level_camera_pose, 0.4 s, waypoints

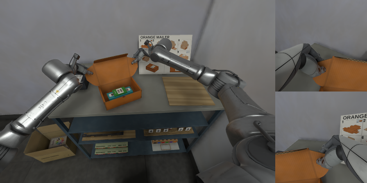R -31 390 697, -70 71 -9, -14 0 99, 0, tips 17 41 134, 24 56 135, 6 56 134, -11 54 132. L -282 390 572, 50 71 50, 70 1 -71, 0, tips 17 -41 134, 25 -56 136, 6 -55 135, -11 -53 132. Base. Head -19 44. Camera 1408, 0 69 72, 100 0 0
R492598424430571491486500599000t500500500i500500500m500500500r500500500 L429598393550571550570501429000t500500500i500500500m500500500r500500500 B500500500 E500500

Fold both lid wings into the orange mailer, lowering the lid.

R494597420429571506508500600000t500515495i498492497m501498499r500495498 L432596389538571560584500446000t502484494i498509496m500503498r500505497 E501500
